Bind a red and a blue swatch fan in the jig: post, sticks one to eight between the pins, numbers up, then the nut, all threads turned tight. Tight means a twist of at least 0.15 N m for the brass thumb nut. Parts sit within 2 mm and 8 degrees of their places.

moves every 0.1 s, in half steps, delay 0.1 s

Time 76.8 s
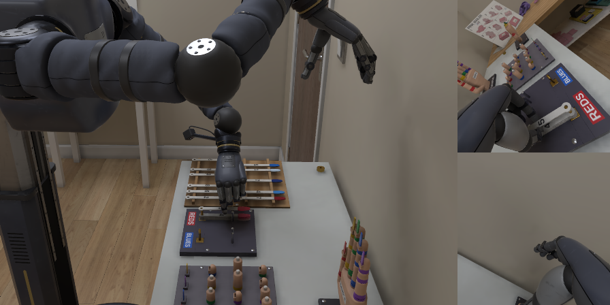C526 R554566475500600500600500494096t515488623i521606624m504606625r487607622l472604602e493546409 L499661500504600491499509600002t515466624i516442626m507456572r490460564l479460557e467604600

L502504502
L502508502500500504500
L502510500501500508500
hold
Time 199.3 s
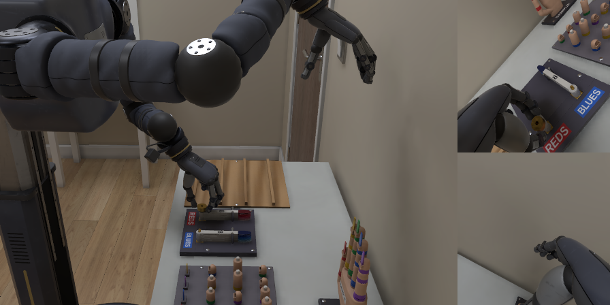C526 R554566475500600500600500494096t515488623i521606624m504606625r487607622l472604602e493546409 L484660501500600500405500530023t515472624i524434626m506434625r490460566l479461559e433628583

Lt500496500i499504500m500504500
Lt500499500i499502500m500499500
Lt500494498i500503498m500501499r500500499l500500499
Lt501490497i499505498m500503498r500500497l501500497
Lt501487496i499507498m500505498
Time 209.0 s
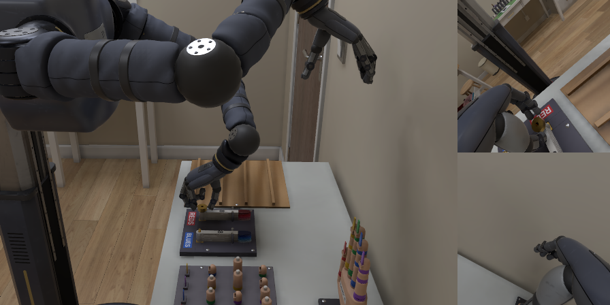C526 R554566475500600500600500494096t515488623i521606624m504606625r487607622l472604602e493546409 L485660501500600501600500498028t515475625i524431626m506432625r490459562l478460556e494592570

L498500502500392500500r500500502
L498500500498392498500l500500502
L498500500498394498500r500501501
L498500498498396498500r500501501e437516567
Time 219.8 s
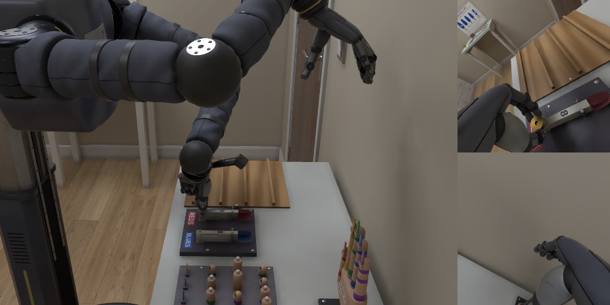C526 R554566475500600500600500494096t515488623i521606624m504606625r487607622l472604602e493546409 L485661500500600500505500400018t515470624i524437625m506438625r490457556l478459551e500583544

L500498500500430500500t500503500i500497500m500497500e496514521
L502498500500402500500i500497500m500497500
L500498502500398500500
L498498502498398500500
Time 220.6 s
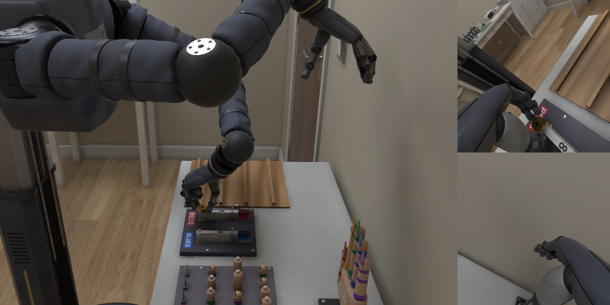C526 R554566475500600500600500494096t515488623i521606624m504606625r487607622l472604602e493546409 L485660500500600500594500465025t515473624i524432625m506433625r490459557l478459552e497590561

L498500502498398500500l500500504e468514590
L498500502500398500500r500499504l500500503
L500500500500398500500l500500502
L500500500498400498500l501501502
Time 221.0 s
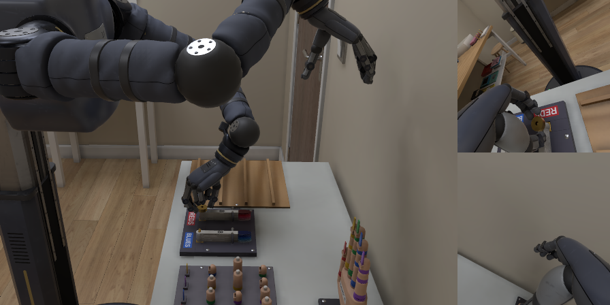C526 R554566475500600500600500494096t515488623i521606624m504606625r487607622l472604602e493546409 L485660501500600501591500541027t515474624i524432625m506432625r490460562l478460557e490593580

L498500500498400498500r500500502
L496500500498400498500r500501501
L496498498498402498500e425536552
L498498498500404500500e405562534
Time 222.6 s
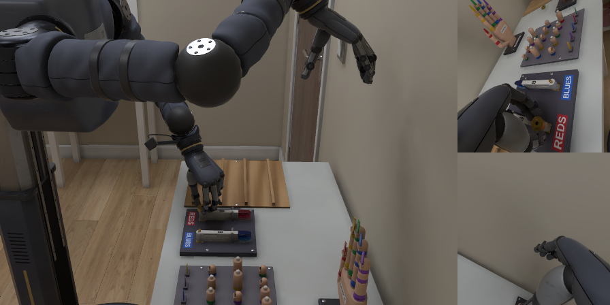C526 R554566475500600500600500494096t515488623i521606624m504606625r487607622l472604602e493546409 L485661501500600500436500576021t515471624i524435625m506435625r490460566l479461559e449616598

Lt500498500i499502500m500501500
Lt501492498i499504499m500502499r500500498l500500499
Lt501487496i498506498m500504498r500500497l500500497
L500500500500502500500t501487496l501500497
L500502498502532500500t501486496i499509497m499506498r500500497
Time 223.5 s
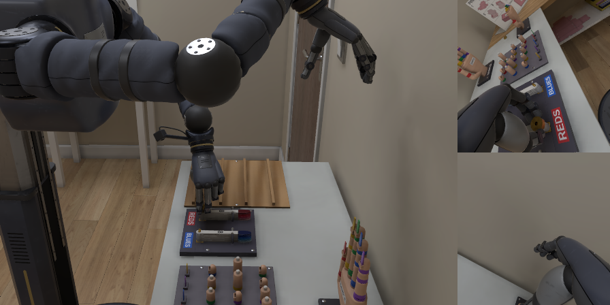C526 R554566475500600500600500494096t515488623i521606624m504606625r487607622l472604602e493546409 L484661501501600501487499599016t515469624i524437625m506438625r491460560l479461555e462606601

L502502500500598502500r500499497l500499498
L500502500500600502500m500505498l500499498
L500502500500604502500
L500502500500608502500t499486496r499499499l500499499
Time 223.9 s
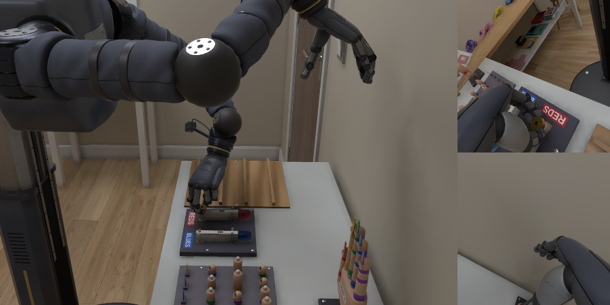C526 R554566475500600500600500494096t515488623i521606624m504606625r487607622l472604602e493546409 L485661501501600501558499582016t516469624i525438626m506439624r491459557l479460552e478598594

L500502500500610502500
L500502500502610502500
L500502500502608500500t500487496r500499499l500499499
L500502500502608500500
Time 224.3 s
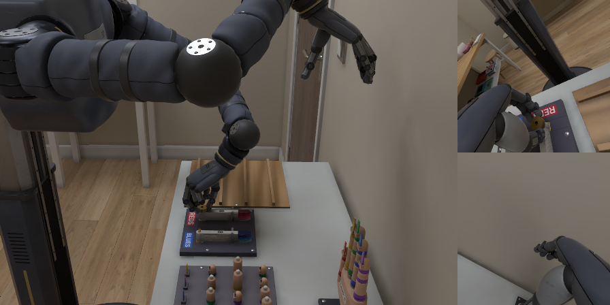C526 R554566475500600500600500494096t515488623i521606624m504606625r487607622l472604602e493546409 L485661501500600500599500513016t515469624i525438626m506438625r490458557l478459551e490596576

L500502500502610500500e531478410
L500502500502610502500
L502502500502608500500
L502502500502606500500
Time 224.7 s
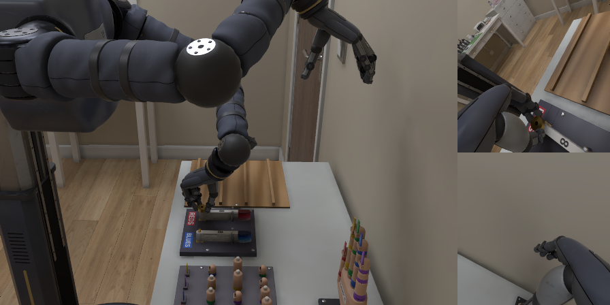C526 R554566475500600500600500494096t515488623i521606624m504606625r487607622l472604602e493546409 L485661500500600500577500436016t515469624i525438626m506438625r490458556l478458551e496591557

L500500500500608500500e520458440
L502500500500598500500t500492498i499505499m500503499e520448446
L502502500502574500500t500499500i500501500m500501500
L502500500502532500500t500501500i500499500m500499500
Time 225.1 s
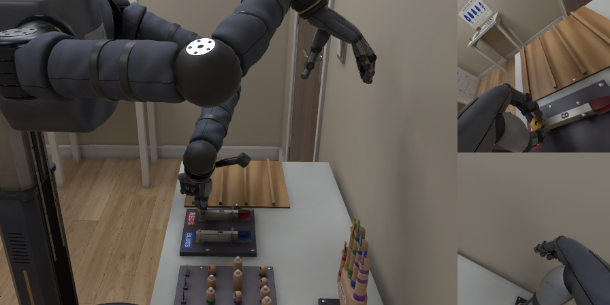C526 R554566475500600500600500494096t515488623i521606624m504606625r487607622l472604602e493546409 L484661500500600500512500401016t515469624i525437626m506438625r490458556l478458551e500583545

L502500500500470500500t500502500i500497500m500498500
L502500500498424498500t500503500i500496500m500496500e495518527
L502498502500410498500t500504500i500496500m500496500
L500498500500408500500
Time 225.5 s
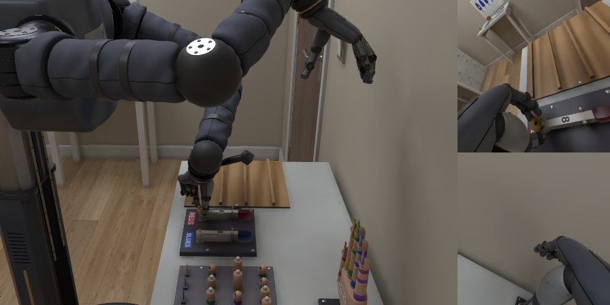C526 R554566475500600500600500494096t515488623i521606624m504606625r487607622l472604602e493546409 L485661500501600500539500408023t515472624i525434626m506434625r490458556l478458551e500584546

L498498500500408500500t500501500i500498500r500501502l500501501
L498498500498408500500t500501500i499499500r500503503l501503503e490518559
L500500502498410500500r500502506l500501504
L502500502500410500500l500501503
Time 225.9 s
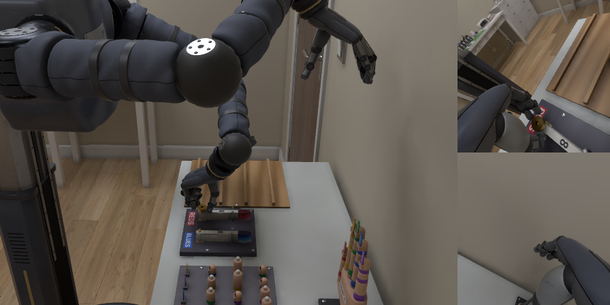C526 R554566475500600500600500494096t515488623i521606624m504606625r487607622l472604602e493546409 L485660500500600501589500455027t515474624i525431626m506432625r490460558l478460553e498588557

L500502502500410500500r500500503l501501506
L498502500498410498500r500500502e476510579
L498502500498410498500r500500502
L500502500500424500500r500500502
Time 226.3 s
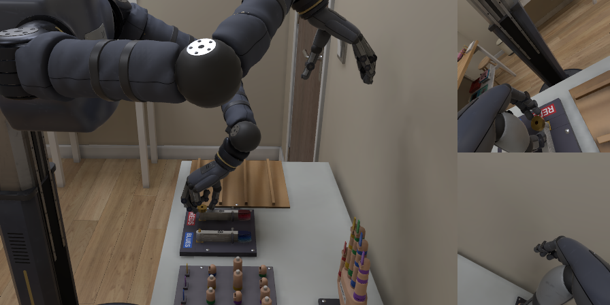C526 R554566475500600500600500494096t515488623i521606624m504606625r487607622l472604602e493546409 L485661501501600501597499523027t515474624i524431626m506432625r490460563l479461559e493592573

L500500502500460500500r500500502
Lr500500502
hold
hold
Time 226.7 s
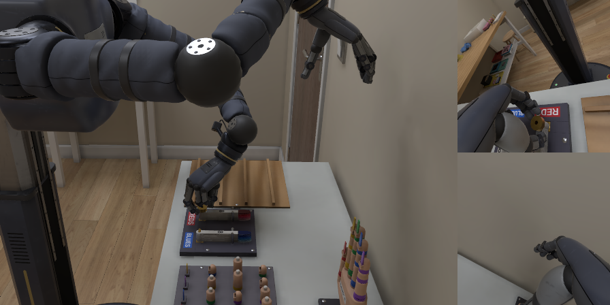C526 R554566475500600500600500494096t515488623i521606624m504606625r487607622l472604602e493546409 L485661501500600501588499548027t515474624i524431626m506432625r490460565l479461559e489593582

L498500498498500500500t500498500i500503499
L496500498t500492498i499506498m500503499r500499499l500499499
L496500498t500495500i500506500m500504500r500499500l500499500
Lt500500501r500500501
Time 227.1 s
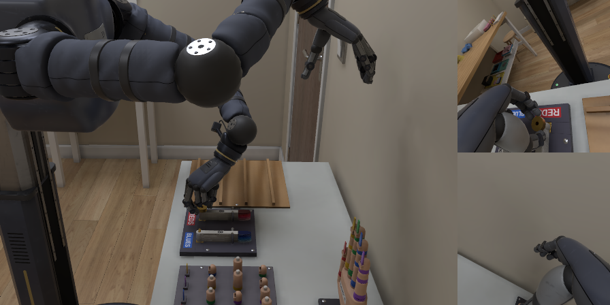C526 R554566475500600500600500494096t515488623i521606624m504606625r487607622l472604602e493546409 L485661500500600500588500548021t515471624i524435625m506434625r490460565l479461559e489593582

Lt500503501i500497501m500503501l500500501
Lm500504500
Lm500505500
Lm500505500
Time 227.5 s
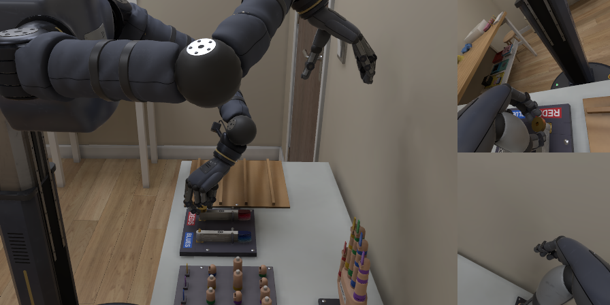C526 R554566475500600500600500494096t515488623i521606624m504606625r487607622l472604602e493546409 L484661500500600500588500548023t515474625i524434626m506438625r490460566l479461560e489593582

Lt500496499i500503499m500501499
Lt501485496i499508498m500505497r500500498l500500498
Lt502481495i499509498m500507497r500500497
L500500500500504500500t502484496m500507497l501500497
L500502500500532500500t502482495i499508498m500510496r500500497
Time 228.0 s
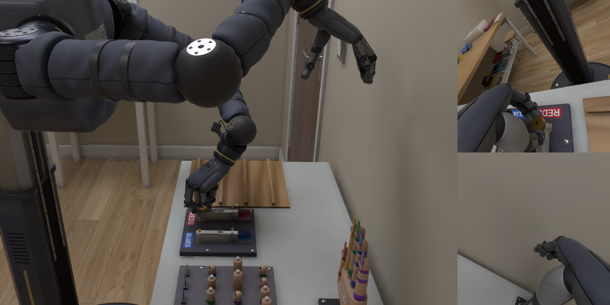C526 R554566475500600500600500494096t515488623i521606624m504606625r487607622l472604602e493546409 L484661500500600500588500548017t515471624i523437625m506439625r490460565l479461558e489593582

L498502500500560500500t503479493i499510497m499511495r500500497l501499497
L498502500500574500500t502477492i499511496m499511495r500500497
L500502500502576500500t502474490i498512496m499511495r500500497l500500498e527486433
L500502500502576500500t502471488i498514495m500511495r500500497l500500498
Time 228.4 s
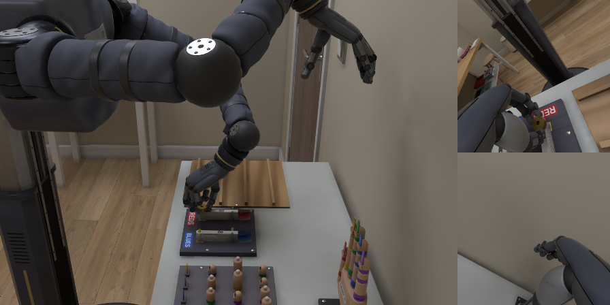C526 R554566475500600500600500494096t515488623i521606624m504606625r487607622l472604602e493546409 L484661500500600499599500511014t516470624i524438625m506442624r490460561l479460555e493592573

L498502502500576500500t502469486i497516494m500512494l500500498
L500502502500578500500r500499498l500499498
L500502500500580500500t500470487m499511494l500499498e515482438
L500502500500582498500i498518493r499499498
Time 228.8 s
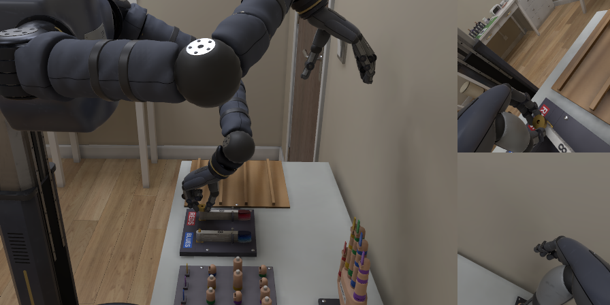C526 R554566475500600500600500494096t515488623i521606624m504606625r487607622l472604602e493546409 L484661500499600499589500454013t518468624i523436625m506443624r491460558l479460553e497590559

L500502500500582498500
L500502500502582500500
L500500500502576500500t498471488m500511495r500498499l500499499
L500500500500548498500
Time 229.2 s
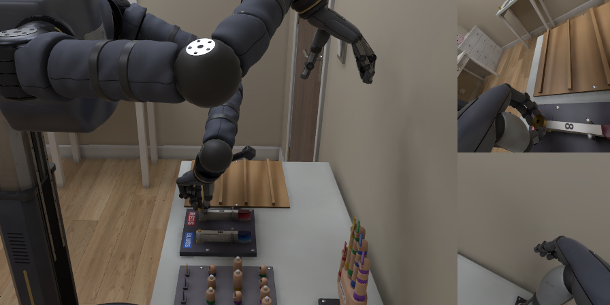C526 R554566475500600500600500494096t515488623i521606624m504606625r487607622l472604602e493546409 L483661500499600500545500411013t518467623i523436625m505443624r490459557l479459551e499586548

hold
Lt497472487i498520492
hold
hold
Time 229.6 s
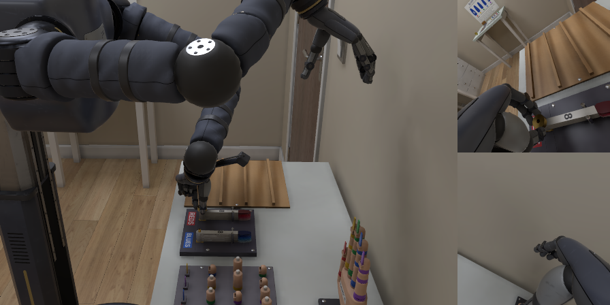C526 R554566475500600500600500494096t515488623i521606624m504606625r487607622l472604602e493546409 L483661500500600500525500403013t518468624i522436625m506443624r490457556l478458551e500584545

Lt497478491i499515495m500508496
Lt499492498i500505499m500503499
Lt501501500i500499500m500499500
Lt501502500i500498500m500498500
L504502498t500503500i500497500m500497500
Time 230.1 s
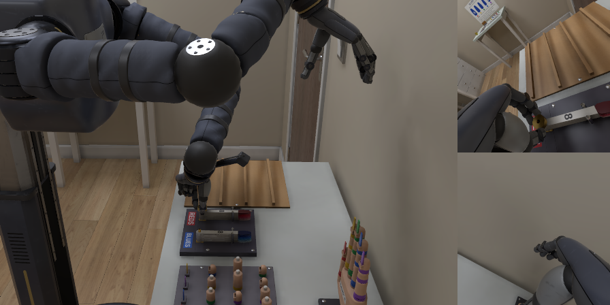C526 R554566475500600500600500494096t515488623i521606624m504606625r487607622l472604602e493546409 L483661500500600500525500403015t517469624i523435625m506442624r490457556l478458551e500584545

Lt500504500i500496500m500496500
Lt499505500i500495500m500490500r500500503l500502504
Lt498504500i501498500m500489500r500501504l500501503
Li501501500m500493501r500502507l501502506
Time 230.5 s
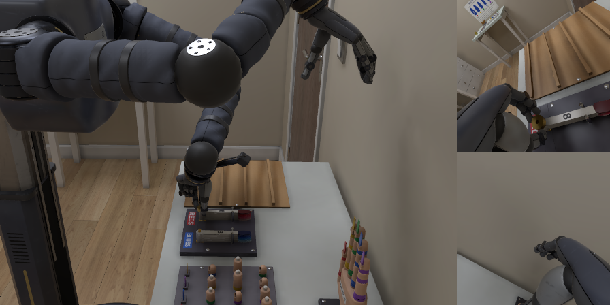C526 R554566475500600500600500494096t515488623i521606624m504606625r487607622l472604602e493546409 L484661500500600500525500403025t517473624i523430625m506437624r490457556l478458551e500584545

Lt498501501m500498501r500501504l500501503
Lm500501501r500499504l500500503
Lr500500502l500500502
Lm500501500r500500502
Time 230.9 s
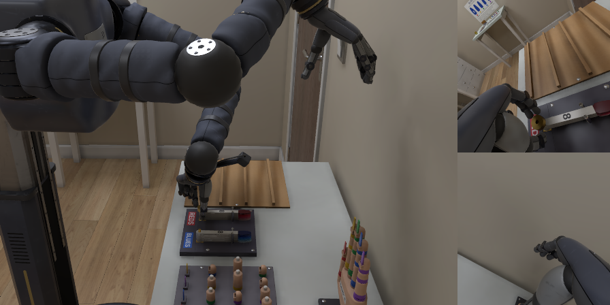C526 R554566475500600500600500494096t515488623i521606624m504606625r487607622l472604602e493546409 L484661500500600500525500403030t515476625i524431625m506430626r490458563l478460557e500584545

hold
Lr500501501l501500501
L500500500500494500500t500499500i500501500m500501500r500501501
L500498500500458502500r500501501e498506516
L500498502500420502500l500501501
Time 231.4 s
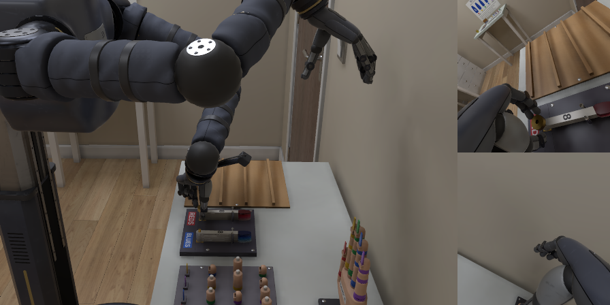C526 R554566475500600500600500494096t515488623i521606624m504606625r487607622l472604602e493546409 L484661500500600500531500405029t515475625i524431625m506431626r490460565l479460559e500584545

L500498502500406500500
L500500502500402500500
L500498502500402500500e489514570
L502498502500402500500
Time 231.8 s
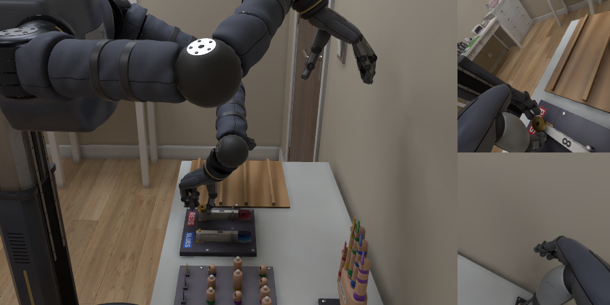C526 R554566475500600500600500494096t515488623i521606624m504606625r487607622l472604602e493546409 L484661500500600500586500450028t515475625i524432625m506431626r490460566l479461560e498589556

L502498500498402500500
L500498502498402500500
L500498504500404500500e467508586
L500498502500404500500
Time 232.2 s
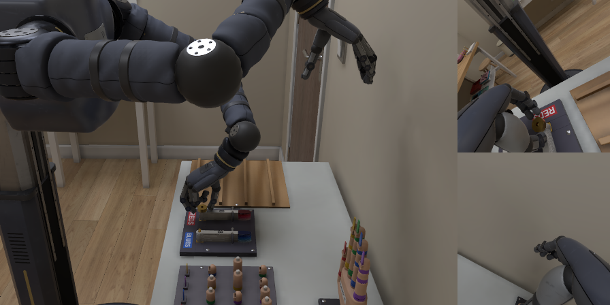C526 R554566475500600500600500494096t515488623i521606624m504606625r487607622l472604602e493546409 L484661501500600500597500523028t515475625i524432625m506431626r490460566l479461560e493592573

L500498500500402500500
L498500502500402500500
L498500502500404498500
L498500500500406498500
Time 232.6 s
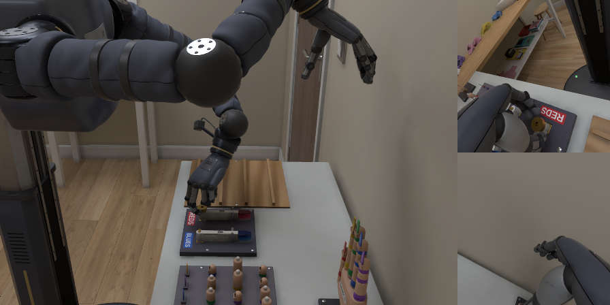C526 R554566475500600500600500494096t515488623i521606624m504606625r487607622l472604602e493546409 L485660501499600501556500583028t515475625i524432625m506431626r490460566l479461560e484594591

L498500498498408500500e435532547
L498500498498408500500
L498500500500404500500
L498500498502402498500e407570498
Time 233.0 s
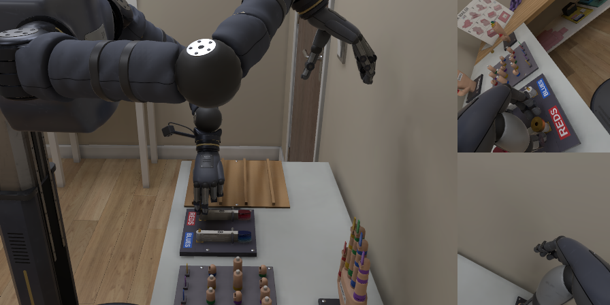C526 R554566475500600500600500494096t515488623i521606624m504606625r487607622l472604602e493546409 L484660501499600500488500599028t515475625i524432625m506431626r490460566l479461560e470600602

L498504498502402498500
L500504500502404498500
L500502500502432498500
hold
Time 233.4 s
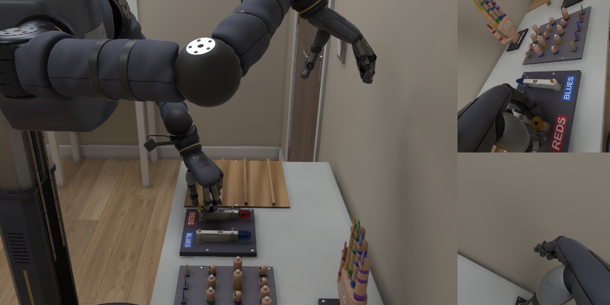C526 R554566475500600500600500494096t515488623i521606624m504606625r487607622l472604602e493546409 L484661501499600499427500568028t515475625i524432625m506431626r490460566l479461560e450615598

L500500500500494500500
L500500500500500500500
Lt500498500i500501500m500502500
L500500498t500495499i500502500m500503499
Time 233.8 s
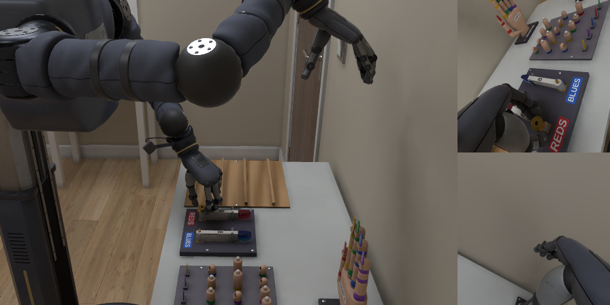C526 R554566475500600500600500494096t515488623i521606624m504606625r487607622l472604602e493546409 L484661501500600499423500563028t515475625i524432625m506431626r490460566l479461560e447618596

L502502498502500500500t500498500m500502500
Lt500495500i500505500m500505500
L502500500i500505500
Lt499500500i500505500m500505500
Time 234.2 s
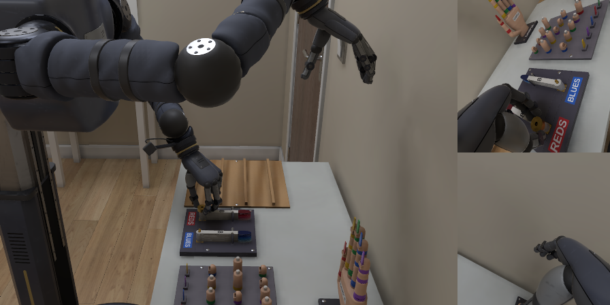C526 R554566475500600500600500494096t515488623i521606624m504606625r487607622l472604602e493546409 L484661501500600500423500563020t515471625i524436625m506436625r490460566l479461560e447618595

Lt500501500i500505500m500501500
Lt501488497i499505499m500505498l500500499
Lt503473491i498509496m500510495r500500497l501499498
Lt504462483i497515493m499516492l501500497
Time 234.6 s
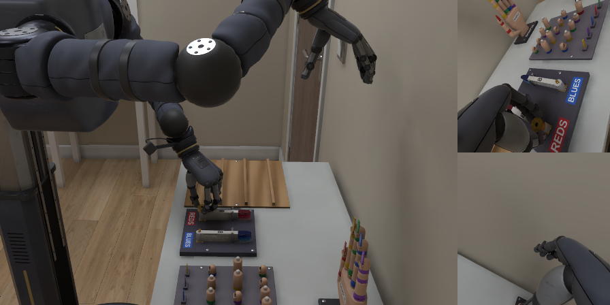C526 R554566475500600500600500494096t515488623i521606624m504606625r487607622l472604602e493546409 L485661501500600500423500563017t515471625i524439626m506438625r490460566l479461559e447618595

L500500500500502500500t504464484r500500497l501499497
L502500500500528500500i498516494m499516492r500500497
L502502500500562500500t503466485r500500497l500500498
L502502500500580500500r500500497l500500498
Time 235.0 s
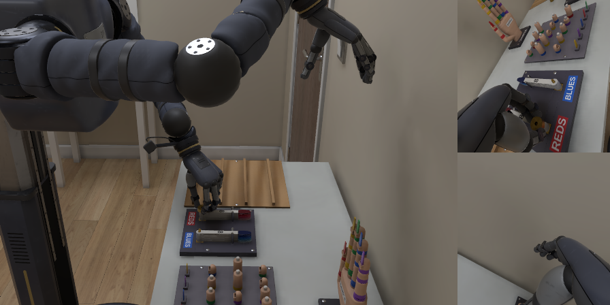C526 R554566475500600500600500494096t515488623i521606624m504606625r487607622l472604602e493546409 L484661501500600501433500575014t518468624i524439625m505439625r490460562l479460556e449616597

L504500500500584502500
L502500500498584502500t496466484i497517493m500513494r500499497l500499498
L504500500498580500500t493467485i496517493l500499498
L504500498498554500500t489469485i496517493l500499498
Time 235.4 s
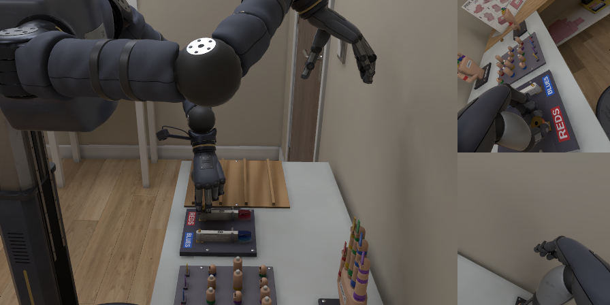C526 R554566475500600500600500494096t515488623i521606624m504606625r487607622l472604602e493546409 L485661501500600501489499599010t527465623i525439625m505442624r491460558l479460553e466603602

Lt486470486r499499498l500499498
L502498498500506500500t492469485i497518493m500512494
hold
Lm501513494r500498499
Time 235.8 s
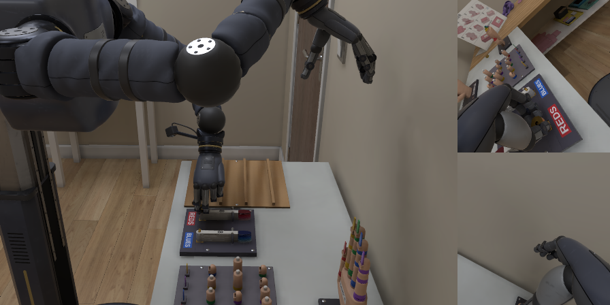C526 R554566475500600500600500494096t515488623i521606624m504606625r487607622l472604602e493546409 L485661501500600500506500600005t530462622i524439625m504444623r490459556l478459551e472599601

L502500500
hold
hold
Lt492474488i496518493m499512494
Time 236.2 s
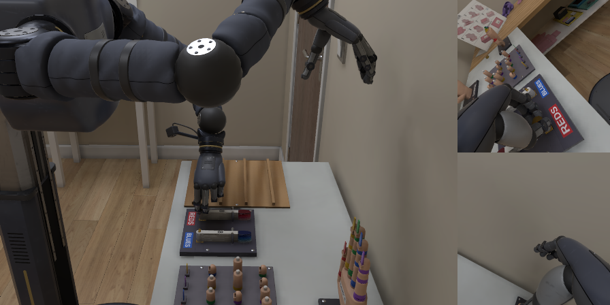C526 R554566475500600500600500494096t515488623i521606624m504606625r487607622l472604602e493546409 L485661500500600500506500600003t533460621i524439625m506444623r490457556l478459551e472598600

Lt491480491i497514495m499508495r500501502l500500501
Lt489497499i499503498m500497499r500503503l501502503
Lt487514503i500493500m501487502r500502506l501502505
Lt486519504i500491501m501486503l501502507
